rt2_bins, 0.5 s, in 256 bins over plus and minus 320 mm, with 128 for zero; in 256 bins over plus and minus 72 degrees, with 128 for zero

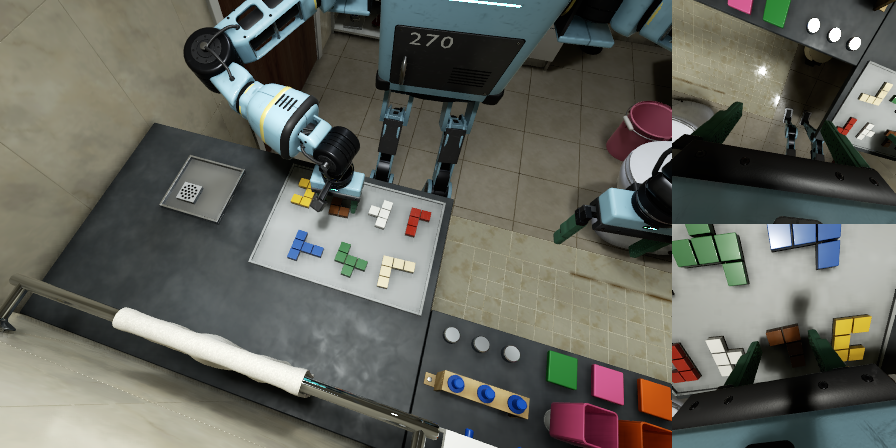R 411 -196 49, 0 0 -100, -4 -100 0, 66. L 507 271 253, 0 0 -100, 0 -100 0, 110. Base. Camera 823 -93 803, -43 -12 -90, -21 98 -2

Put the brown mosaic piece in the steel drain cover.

0 128 128 124 128 128 128 103 128 128 128 128 128 128 0 128 128 128
